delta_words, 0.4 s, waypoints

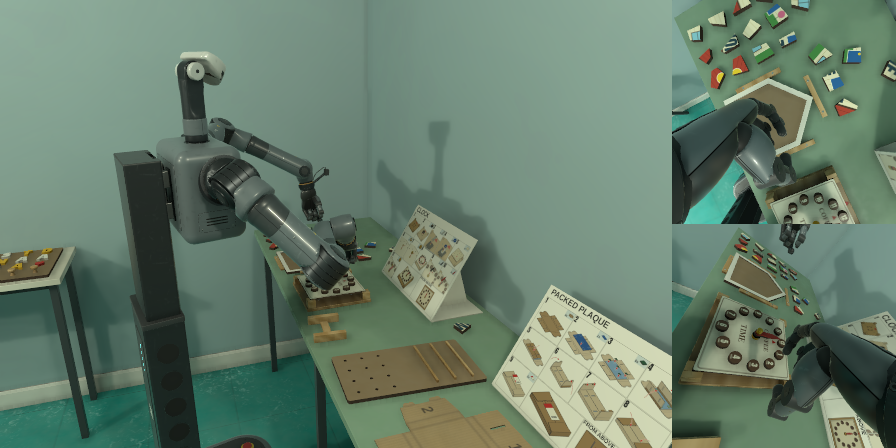R 14 695 1570, 1 100 1, 14 -1 99, 30, tips 18 14 109, 27 79 110, 6 44 75, -13 40 67. L -73 639 1951, 41 70 -58, 27 -70 -66, 14, tips 17 -25 107, 26 -68 109, 6 -44 74, -13 -40 67. Base. Camera 830, -1 32 95, 100 2 0

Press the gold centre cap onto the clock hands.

R right 22 up 25 near 65 cw 28 open 1t500500500i500500500m500500500r500500500 L right 0 tipaway 0 close 1t500500500i500501500m500500500r500500500 B500500500
